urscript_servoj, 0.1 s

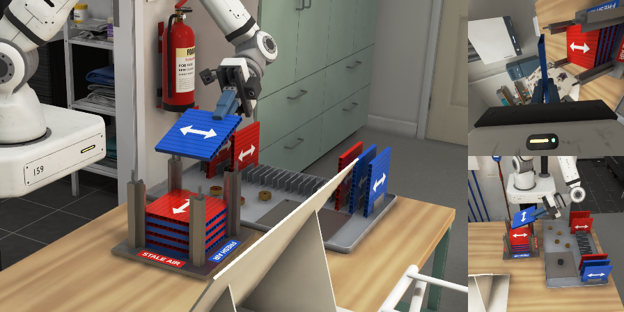R joints -30 35 107 -60 84 -117, 541 59 236, 15 -91 -39, 7 40 -91, 8. Torso joints 599. Base. Camera 1181 -1059 643, -45 82 -35, 87 49 3
servoj([-0.5296, 0.6195, 1.8683, -1.0500, 1.4646, -2.0468])
rq_move(236)
set_torso([0.599])
set_base([0.000, 0.000, 0.0000])

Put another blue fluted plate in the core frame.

servoj([-0.5066, 0.6288, 1.9634, -1.1443, 1.4359, -2.0483])
rq_move(242)
set_base([0.000, 0.000, 0.0001])
